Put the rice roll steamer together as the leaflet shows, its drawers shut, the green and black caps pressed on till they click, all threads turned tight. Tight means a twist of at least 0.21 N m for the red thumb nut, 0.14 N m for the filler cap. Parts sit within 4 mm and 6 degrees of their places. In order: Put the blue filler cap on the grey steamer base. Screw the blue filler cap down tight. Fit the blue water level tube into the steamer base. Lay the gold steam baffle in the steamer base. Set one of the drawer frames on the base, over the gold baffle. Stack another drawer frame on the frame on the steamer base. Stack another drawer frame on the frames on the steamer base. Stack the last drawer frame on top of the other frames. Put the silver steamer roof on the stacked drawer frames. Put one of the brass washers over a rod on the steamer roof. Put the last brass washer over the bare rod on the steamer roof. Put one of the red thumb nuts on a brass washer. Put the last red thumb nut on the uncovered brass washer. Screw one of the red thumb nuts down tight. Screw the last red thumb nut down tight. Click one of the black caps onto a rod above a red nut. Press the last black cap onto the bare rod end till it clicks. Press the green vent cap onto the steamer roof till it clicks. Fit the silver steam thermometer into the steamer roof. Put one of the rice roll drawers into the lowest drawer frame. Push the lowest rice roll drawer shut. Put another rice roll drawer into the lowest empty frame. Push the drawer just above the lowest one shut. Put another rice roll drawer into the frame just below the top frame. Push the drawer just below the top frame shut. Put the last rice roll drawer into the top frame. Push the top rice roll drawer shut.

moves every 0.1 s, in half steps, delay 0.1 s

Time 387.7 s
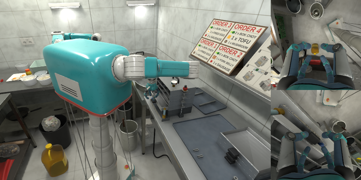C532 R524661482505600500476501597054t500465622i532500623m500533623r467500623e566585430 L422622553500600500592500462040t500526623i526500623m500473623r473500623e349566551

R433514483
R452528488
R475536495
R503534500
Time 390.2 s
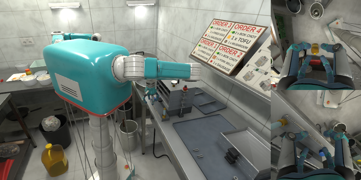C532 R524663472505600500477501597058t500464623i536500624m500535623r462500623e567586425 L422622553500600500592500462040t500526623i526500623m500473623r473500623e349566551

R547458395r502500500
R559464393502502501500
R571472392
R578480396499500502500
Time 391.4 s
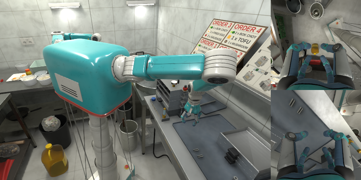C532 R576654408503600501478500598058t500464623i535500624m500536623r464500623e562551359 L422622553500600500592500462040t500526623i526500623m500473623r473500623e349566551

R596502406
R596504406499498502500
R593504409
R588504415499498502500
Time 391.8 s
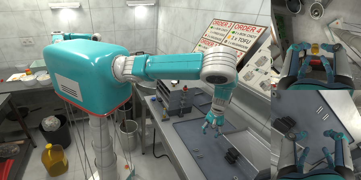C532 R597655388501600501478499598058t500464623i535500624m500536623r464500623e559549355 L422621552500600500592500462040t500526623i526500623m500473623r473500623e349566551

R577506424
R564508436497500500500e519526518
R549512452e517524520
R533516470
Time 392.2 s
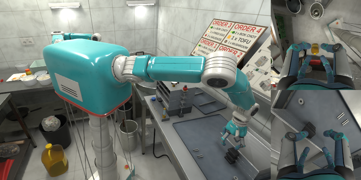C532 R614657372500600500478500597058t500464623i535500624m500536623r464500623e563555359 L422621552500600500592500462040t500526623i526500623m500473623r473500623e349566551

R517516480
R508508491
R500500497500500500500
hold
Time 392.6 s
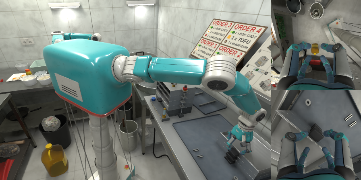C532 R617660370500600500478500597058t500464623i535500624m500536623r464500623e564558360 L422622552500600500592500462040t500526623i526500623m500473623r473500623e349566551

hold
R500512500
R498526499
R498528499
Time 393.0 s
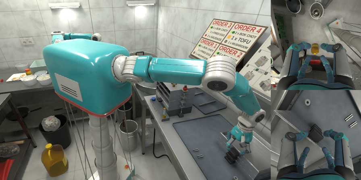C532 R616662370500600500478500597058t500464623i535500624m500536623r464500623e564558361 L422622553500600500592500462040t500526623i526500623m500473623r473500623e349566551

R498522499502500501500
R498522499
R497522500
R498512499
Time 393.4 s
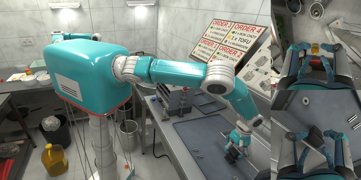C532 R616668370499600501478499597058t500464623i535500624m500536623r464500623e566564363 L422621552500600500592500462040t500526623i526500623m500473623r473500623e349566551

R500502500
hold
hold
Rt500504500i495500500m500496500r504500500
Rt500505500i494500500m500495500r505500500
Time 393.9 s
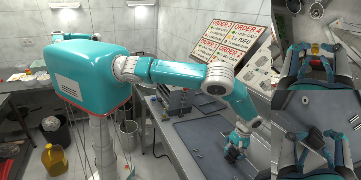C532 R616669370499600501478499597057t500465623i535500624m500535623r465500623e566564363 L422621553500600500592500462040t500526623i526500623m500473623r473500623e349566551

Ri494500500r505500500
Rt500505500i494500500m500495500r505500500
Rt500505500i494500500m500496500r505500500
Rt500499500i494500500m500496500r505500500
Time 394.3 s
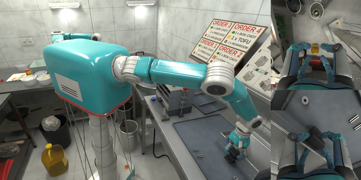C532 R616669370499600501478499597047t500470623i528500624m500530623r470500623e566564363 L422621553500600500592500462040t500526623i526500623m500473623r473500623e349566551

Rt500498500i494500499m500496500r505500500
Ri494500499m500496500r505500500
Ri494500500m500495500r505500500
Rt500501500i499500500m500499500r501500500
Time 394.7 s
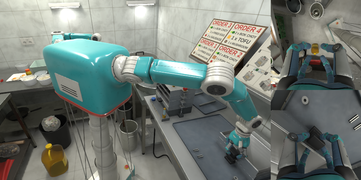C532 R616669370499600501478499597044t500469623i522500624m500526623r475500624e566564363 L422622553500600500592500462040t500526623i526500623m500473623r473500623e349566551

Rt500514495i482500491m500481492r519500491
Rt500526488i466500477m500466479r534500478
Rt500532481i458500464m500458467r543500465
Ri459500466r541500467
Rm500459469
Ri460500467
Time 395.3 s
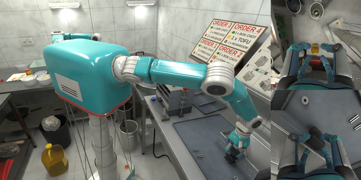C532 R616669370499600501478499597037t500474622i520500622m500524622r478500622e566564363 L422621553500600500592500462040t500526623i526500623m500473623r473500623e349566551

Rt500529483
hold
hold
hold
R498498499
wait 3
R500476500
R500456500
R496454502
R489458509
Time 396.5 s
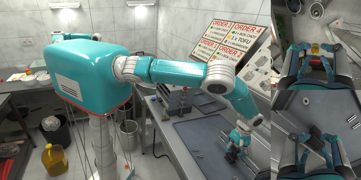C532 R616665370499600501477499597037t500474622i520500622m500524622r477500622e565561362 L422621553500600500592500462040t500526623i526500623m500473623r473500623e349566551

R479458522
R467454535500502497500
R451446548
R440438559500504497500
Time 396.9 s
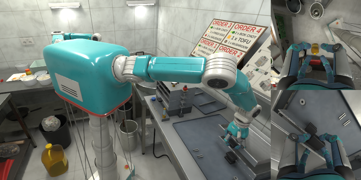C532 R612656374499600500478500598037t500474622i520500622m500524622r477500622e562554358 L422621552500600500592500462040t500526623i526500623m500473623r473500623e349566551

R430434567
R428432570501504498500
R426430571501504498500
R425430570501504498500
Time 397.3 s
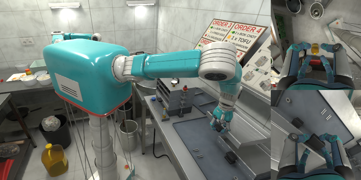C532 R597643388500600499480501598037t500474622i520500622m500524622r477500622e555544352 L422621552500600500592500462040t500526623i526500623m500473623r473500623e349566551

R424432572500504497500
R425432576i461501468r541501467
R427436577500502500500
R428438578497502500500
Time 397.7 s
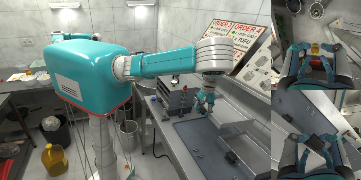C532 R581628404502600498483502598037t500473622i520500622m500524622r477500622e551539350 L422621552500600500592500462040t500526623i526500623m500473623r473500623e349566551

R429440581
R427444583497502500500
R425448583497500500500
R419452583497500500500e554522575
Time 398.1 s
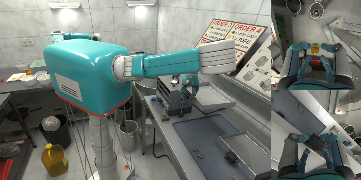C532 R565616422501600496484504599037t500474622i520500622m500524622r477500622e556542355 L422621552500600500592500462040t500526623i526500623m500473623r473500623e349566551

R416460581497498500500e554518591
R410466576e547516608
R402474572498498499500t500530482i461501469r541501467e543516620
R399480569500496497500e534512633
